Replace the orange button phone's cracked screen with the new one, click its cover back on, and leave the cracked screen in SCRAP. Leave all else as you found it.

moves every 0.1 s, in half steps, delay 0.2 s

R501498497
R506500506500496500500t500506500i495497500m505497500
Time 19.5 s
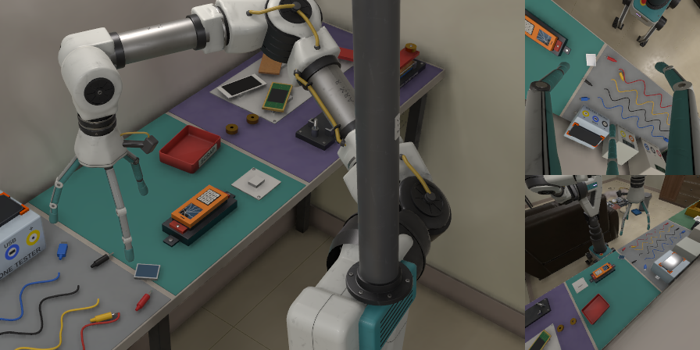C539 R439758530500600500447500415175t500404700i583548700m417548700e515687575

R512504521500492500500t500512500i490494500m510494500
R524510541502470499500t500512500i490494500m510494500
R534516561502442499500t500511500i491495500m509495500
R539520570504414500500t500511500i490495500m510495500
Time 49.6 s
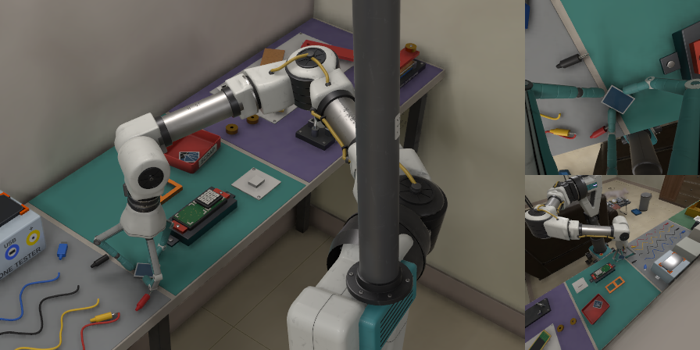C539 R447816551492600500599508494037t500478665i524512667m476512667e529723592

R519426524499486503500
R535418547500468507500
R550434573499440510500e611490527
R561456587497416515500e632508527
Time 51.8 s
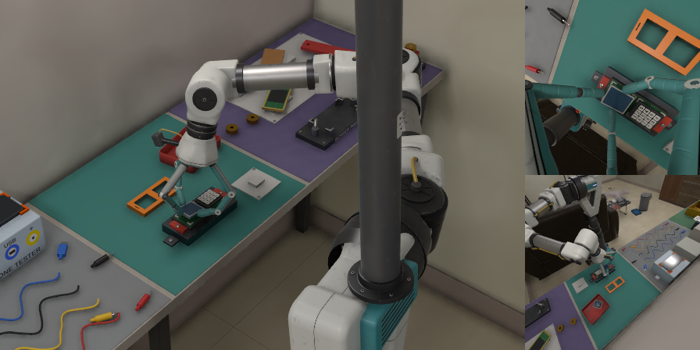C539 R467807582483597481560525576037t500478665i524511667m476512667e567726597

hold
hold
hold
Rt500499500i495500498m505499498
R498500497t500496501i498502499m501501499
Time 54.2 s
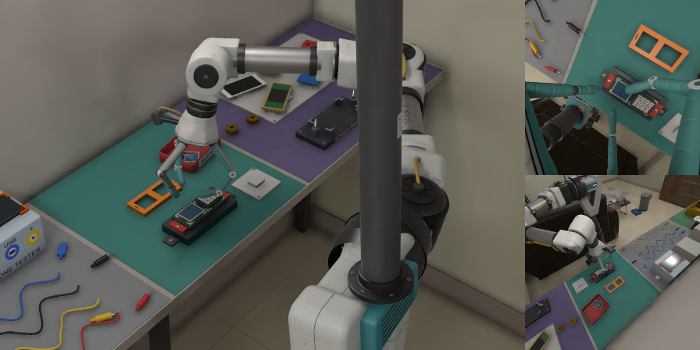C539 R466792582483597481560525576048t500470668i526515668m474515668e568723597

Rt500499501i501500501m500500501
Rt500490511i508504511m492504511
Rt500468526i526515526m474515526
Rt500448528i537522528m462522528
Rt500450517i540523518m460523518
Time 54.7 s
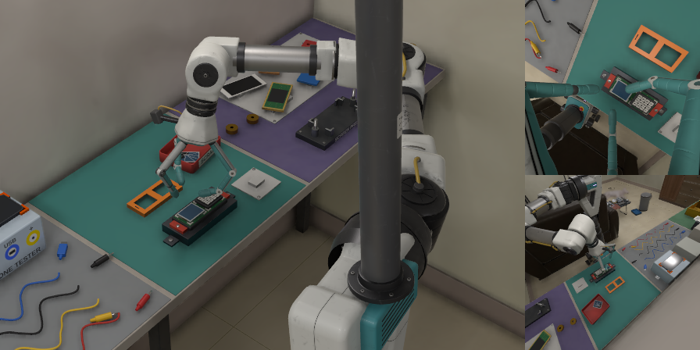C539 R466792582483597481560525576062t500462676i532518676m468518676e568723597

Rt500472505m476514507
Rt500489500i516509500m484509500
hold
Rt500498500
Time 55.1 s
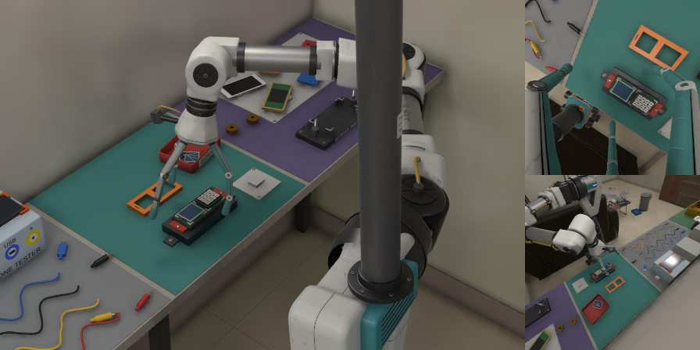C539 R466792582483597481560525576169t500406700i578545700m422545700e568723597

R499498498t500504500i496498500m504498500
R494498501t500510500i491495500m509495500e496494500
R486500508t500512500i489494500m511494500
R472500516503500498500t500511500i490494500m510494500
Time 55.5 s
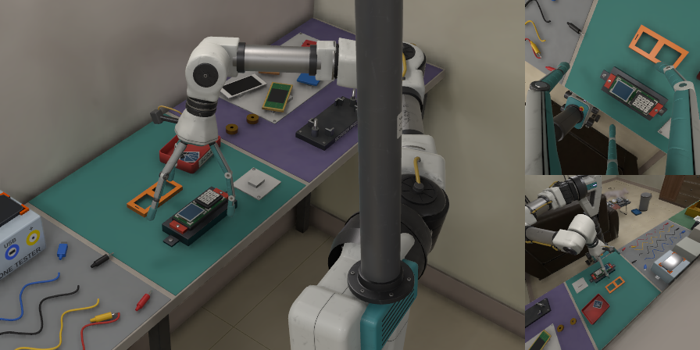C539 R466792582483597481560525576172t500407700i580546700m420546699e567722597

R461502525506500494500t500512500i490494500m511494500
R448504533511500491500t500511500i490494500m511494500
R437506539515500486500t500511500i490494500m511494500
R429508542520498483500t500511500i490494500m511494500
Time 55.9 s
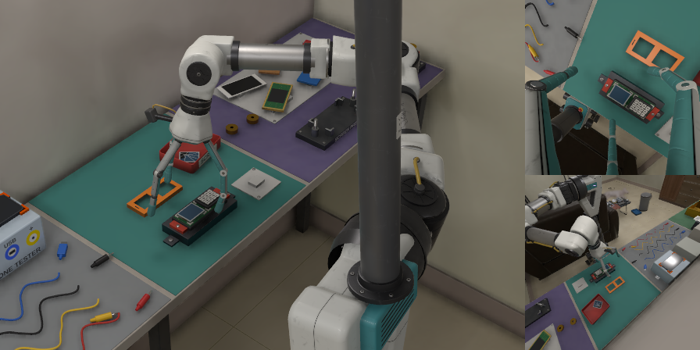C539 R462792585485597482560523576139t500424700i566538700m435538699e561721597

R426510544524498481500t500511500i490494500m511494500
R428514543522498482500t500511500i490494500m511494500
R434520541520500486500t500511500i490494500m511494500
R448528533515500489500t500512500i490494500m510494500
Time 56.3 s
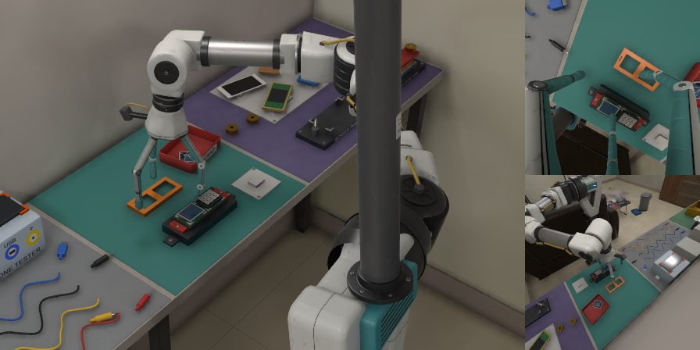C539 R451794593494599492561510578108t500438700i553530700m449530699e543719595

R463532524510500494500t500512500i490494500m504497500
R479530515t500505500i496498500m504497500
R490522506m501499500
R496514500t500505499i494497499m508496499
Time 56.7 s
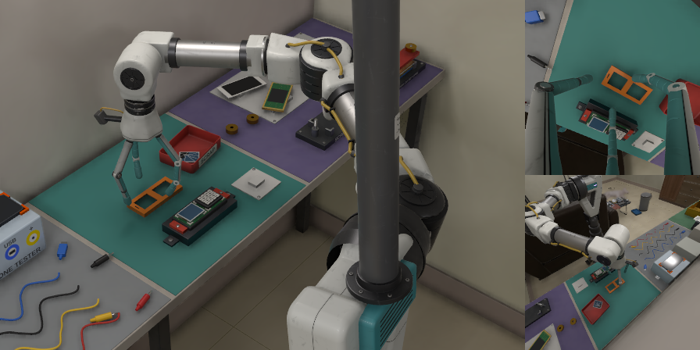C539 R443800599500600499561500579080t500454700i540523700m459524699e532720593

Rt500503500i498499500m502499500
R501502497t500504500i495497500m505497500
Rt500499500i501501500m498501500
Rt500499500i501501500m498501500
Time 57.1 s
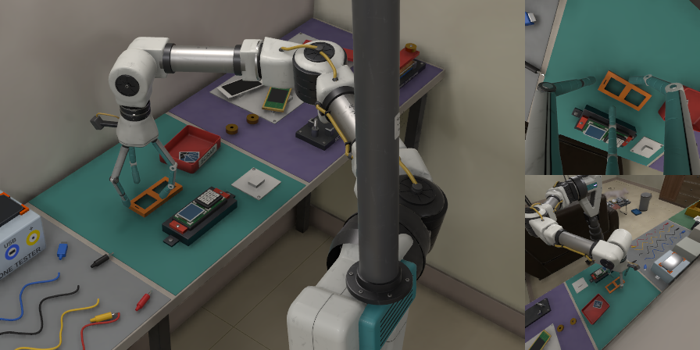C539 R442802600500600500561500579072t500457700i537521699m464521699e531721592

hold
hold
hold
hold
R501508497
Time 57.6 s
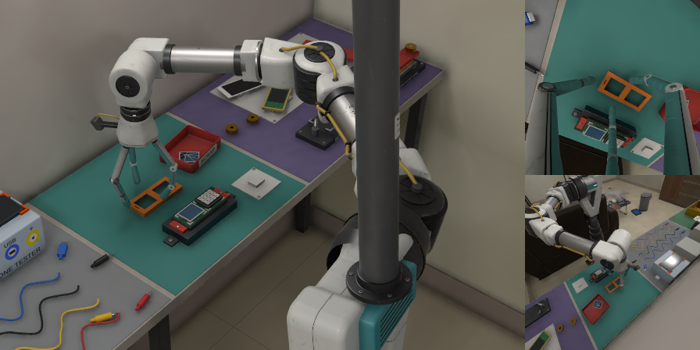C539 R443802600500600500561500579074t500456699i537522699m462522699e532721592

R503520498e497506499
R503528498
R502530499
R501526497
R501522497
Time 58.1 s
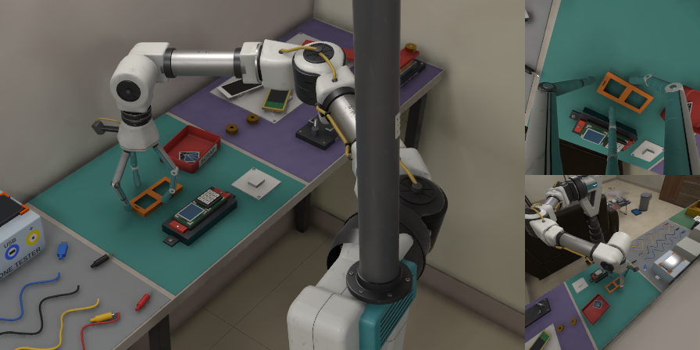C539 R443806600500600500561500579074t500456699i537522699m462522699e531721592

R501514497
hold
hold
hold
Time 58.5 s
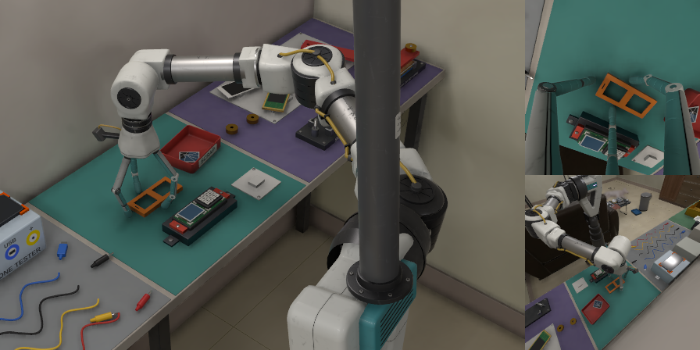C539 R443809600500600500561500579074t500456699i537522699m462522699e531723592

hold
R501498497t500506500i495497500m505497500
Rt500511500i491494500m509495500
Rt500512500i490494500m510494500
Rt500511500i490494500m510494500
Rt500501499i496499499m503499499
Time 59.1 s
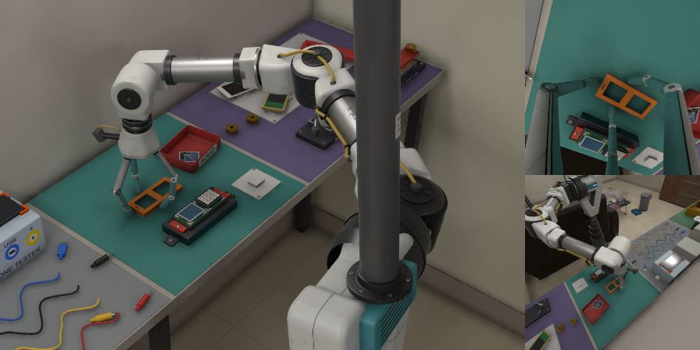C539 R443809600500600500561500579060t500465700i532518699m468518699e531723592

R501500497t500504498i490495498m509495498
Rt500509497i484492496m515492496
Rm516492496
hold
hold
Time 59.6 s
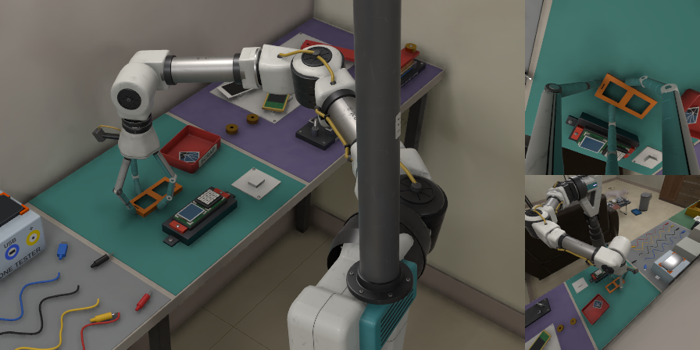C539 R443809600500600500561500579054t500470698i530517699m470516699e531723592

R502486496
R504472495
R513444490
R529424478
R559424458
R590436440
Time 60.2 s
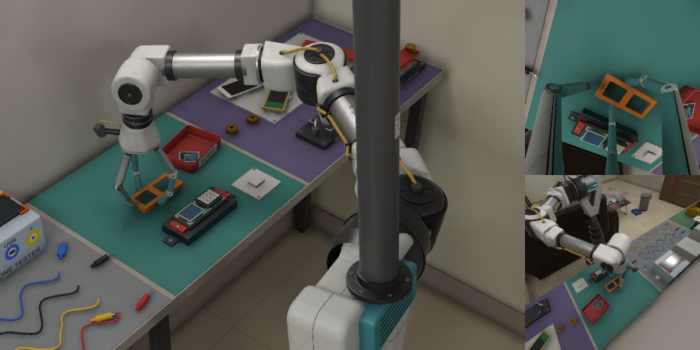C539 R444803599500600500561500579054t500470698i530517699m470516699e533720593

R611458428
R614476426499500498500e602494516
R594494438e581500511
R569508455i484493496m516494496e557504506
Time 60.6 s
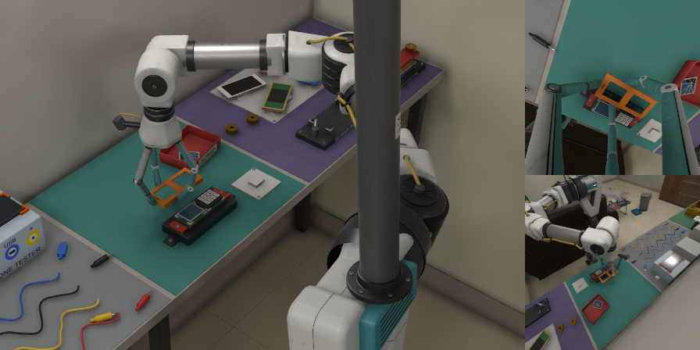C539 R459795589499600501561500579054t500470698i530517699m470516699e549717596

R538508473
hold
hold
hold
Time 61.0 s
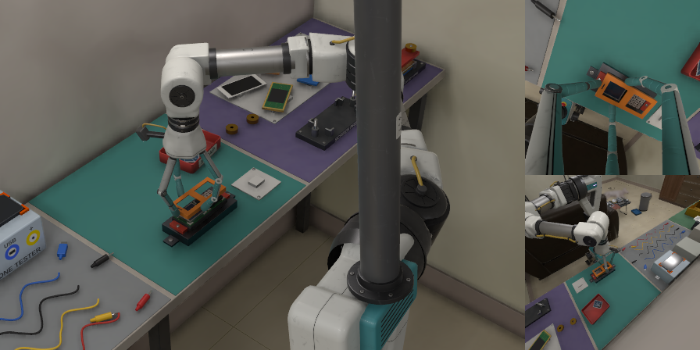C539 R468796584500600500561500579054t500470698i530517699m470517699e556717597

hold
R501498497
R501500497
R501508497502498499500
R502516496503498501500
R502518496
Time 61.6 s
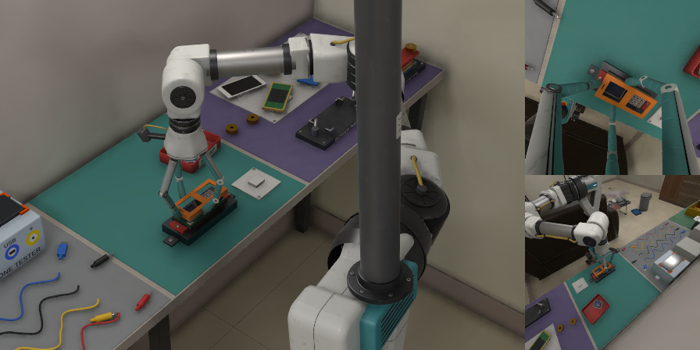C539 R468797584501600500561500579054t500470698i530517699m470517699e556717597

R502516499
R502512499
R501512497
R501508497
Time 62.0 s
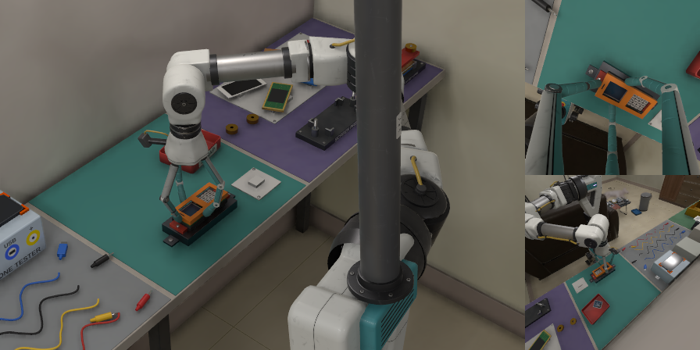C539 R468800584500600501561499580054t500470698i530517699m470517699e556718597

hold
hold
hold
hold
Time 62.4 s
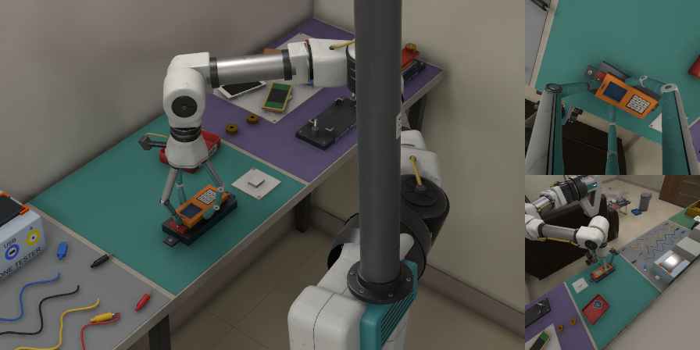C539 R468801584500600501561499579053t500470698i530517699m470517699e556719597

R501498497502502499500
hold
Rt500507499i483494496m516494497
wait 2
Rt500503499i491497498m508497498
R501500497t500500499i500499500m501500500
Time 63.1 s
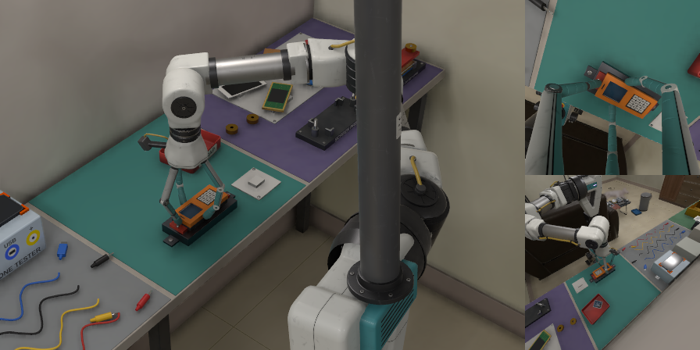C539 R468801584501600502561498579056t500468698i532517699m469517699e555719597

Rt500499500i501500500m499500500
R501498497t500498500i501501500m499501500
R499492498t500498500i501501500m498501500
R501486497t500497500i502502500m498502500
R501478497t500492501i505504500m495503500
R501474497i503503500m496502500
R501478497t500495501m498501500
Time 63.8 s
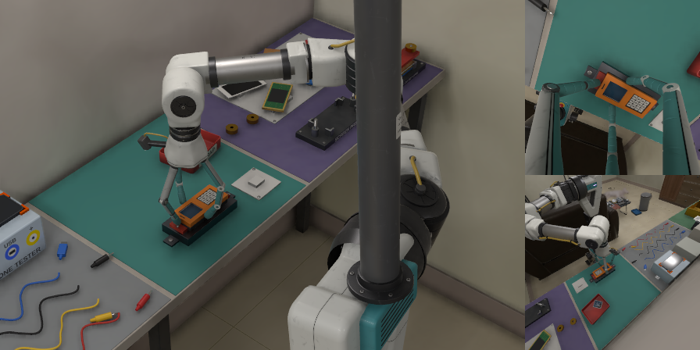C539 R468800584501600502561498579064t500464699i535519699m466519699e555718597

hold
Rt500499500
hold
hold
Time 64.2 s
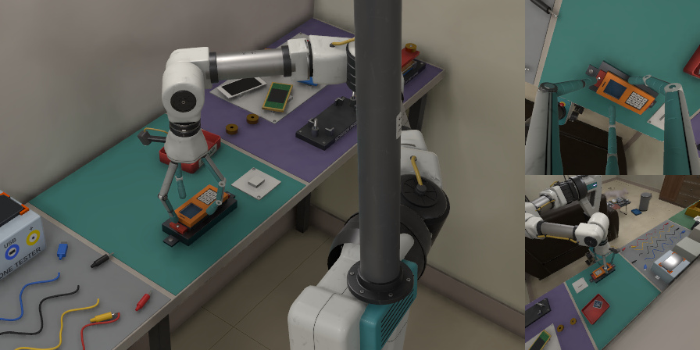C539 R468798584501600502561498579070t500459699i536521699m464520699e556718597

R503496501498500501500t500503500i498499500m502499500
R506496506497500502500t500508500i493496500m507497500
R511496510492500507500t500512500i490494500m510495500
R514496515487500510500t500512500i490494500m510495500
R516496519485500511500t500501500i499499500m501499500
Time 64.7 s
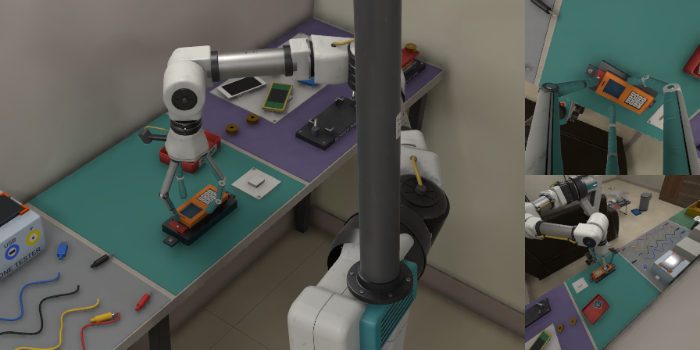C539 R469797585499600499561501579052t500469699i528516699m472517699e557718597

R516498519485500511500t500505499i493496499m507496499
R514500515489500509500t500502500i498499500m501499500
R510502508t500504500i496498500m503498500
R507504505i498499500m502499500
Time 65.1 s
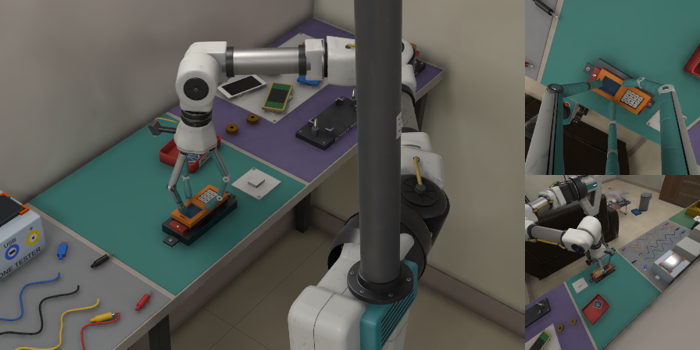C539 R471798588493599492561511579040t500474699i523513699m477514699e564721597

R503508501498500501500t500506498i491495498m509495498
R502510499t500500501i499500500m500500501
R501514497t500504499i495497499m504498499
R501518497t500497501i504503502m496503502
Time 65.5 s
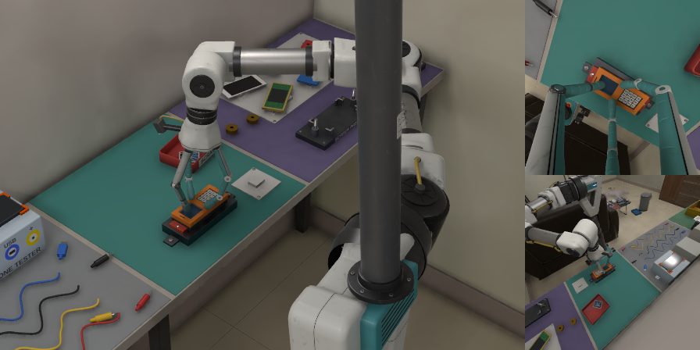C539 R471798588492599491561512578031t500476699i518510698m481511698e566721597

R501522497i505504502
R501526497i506504503m495504503
R501530497i507505503m494504503
Rm493504504
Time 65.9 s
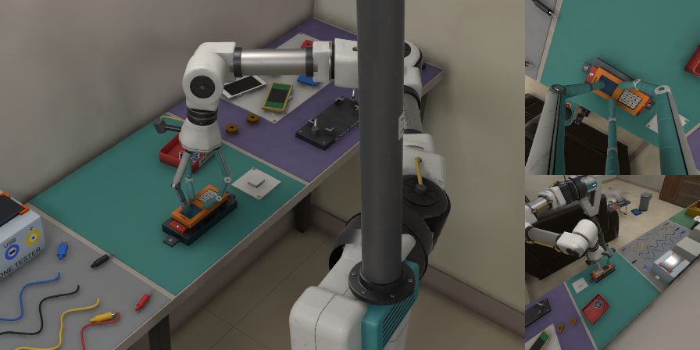C539 R471799588492599491561512578032t500475699i518510697m481511697e566722597

Ri508505504
Ri509506504m492505505
Ri510506504m491505505
Ri511507505m490506506
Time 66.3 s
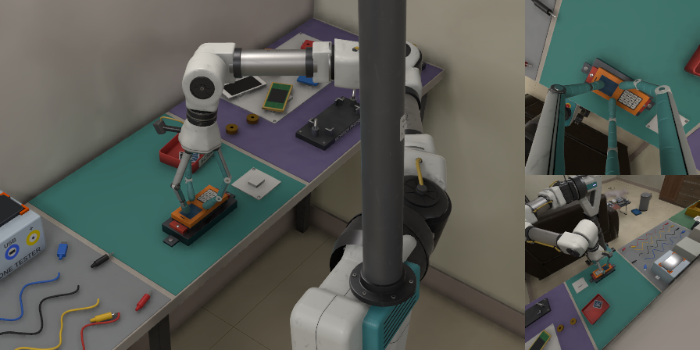C539 R471799588492599491561512578033t500475699i518511697m481511697e565722597

hold
Ri512507505m489506506
Ri513508505m488506506
R503528498t500497500i516509505m485508506
R503518498t500492500i523513504m478512505
R503504498t500487500i530517503m470516504
R502486499t500484500i539522502m461520503e509494499
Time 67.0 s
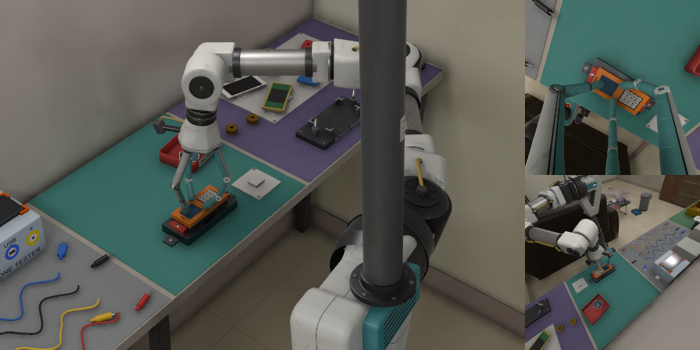C539 R471798588492599491561512578036t500471699i519512698m482512698e565722597

R502466496t500483500i542524499m455524500e506484499
R500434488503500498500t500483500i510505498m465520497
R492402479509500495500t500489500i494496499m500501498
R485394474513500490500i488493500m514493500
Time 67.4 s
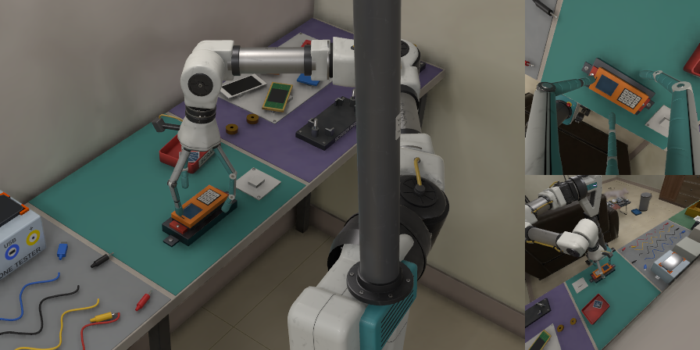C539 R471793588493599491561511578118t500447699i559534699m435537699e565720597

R482398473516500488500m515492501
R485414479513500490500i497498500
R490436483509500492500
R496462489
